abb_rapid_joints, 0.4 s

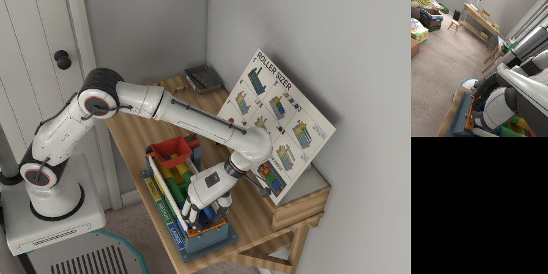R joints 29 31 84 -57 124 114, 455 -303 120, 1 1 -100, -100 8 -1, 35, tips 20 38 177, 34 96 178, 8 94 178, -14 59 84, -31 58 75. Torso joints 454. Base. Camera 135 -995 1232, 28 65 -71, 92 -39 2
MoveAbsJ [29.2,30.6,83.8,-57.2,123.8,114.1], vmax, fine, tool0;
g_MoveTo 35.3;
Set_thumb [20.4,38.3,176.5];
Set_index [33.9,95.5,177.9];
Set_middle [8.3,94.3,177.7];
Set_ring [-13.8,58.5,83.9];
Set_little [-31.3,58.2,74.7];
Set_torso [453.7];
Set_base [0.0,0.0,0.0];

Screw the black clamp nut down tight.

MoveAbsJ [22.1,16.0,105.1,-62.5,92.0,97.4], vmax, fine, tool0;
g_MoveTo 37.1;
Set_thumb [20.5,37.7,176.5];
Set_index [34.0,96.0,178.2];
Set_middle [9.3,95.3,177.7];
Set_ring [-13.7,56.6,93.3];
Set_little [-30.1,55.7,83.5];
